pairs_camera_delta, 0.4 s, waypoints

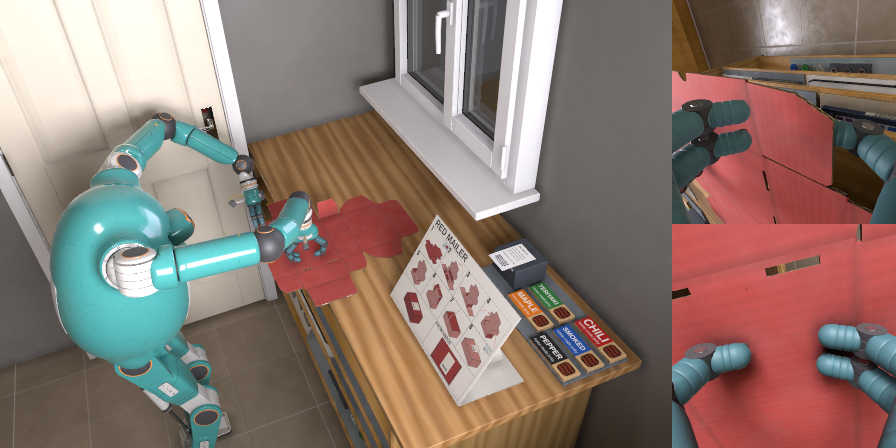R -93 110 2055, 8 74 67, -98 18 -9, 44, tips 0 -31 129, 12 30 130, -12 30 131. L -257 21 2184, 28 96 6, -6 -5 100, 44, tips 0 32 130, 12 -30 131, -12 -30 130. Base. Camera 1389, -8 -77 -64

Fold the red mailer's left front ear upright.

R: position x=+0 y=+7 z=+4 rotation rx=+0.2 ry=+0.1 rz=+0.1 grip=+6 thumb thumb_x=+0 thumb_y=-3 thumb_z=+2 index index_x=+0 index_y=+6 index_z=+4 middle middle_x=+0 middle_y=+0 middle_z=+1 | L: position x=+11 y=-13 z=-58 rotation rx=+8.2 ry=-2.5 rz=+1.9 grip=-1 thumb thumb_x=+0 thumb_y=+0 thumb_z=+0 index index_x=+0 index_y=+0 index_z=+0 middle middle_x=+0 middle_y=-1 middle_z=+0 | base forward=+0 left=+0 turn_left=+0.0
